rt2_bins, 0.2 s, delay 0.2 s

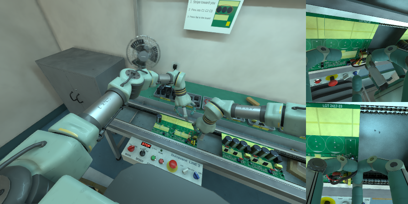R 545 -50 104, 10 2 -99, -46 -89 -6, 0, tips 0 -7 132, 5 5 133, -6 5 132. L 595 42 157, -20 -44 -88, 71 -68 18, 55, tips 0 35 136, 31 -18 137, -31 -18 137. Base. Head 22 42. Camera 105 75 684, 68 26 -68, 38 -93 3

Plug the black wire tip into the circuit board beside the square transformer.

0 127 128 125 133 131 128 200 128 128 128 128 128 128 128 128 128 128 128 128 128 128 128 156 128 128 128 128 128 128 128 128 128 128 128 128 128 128
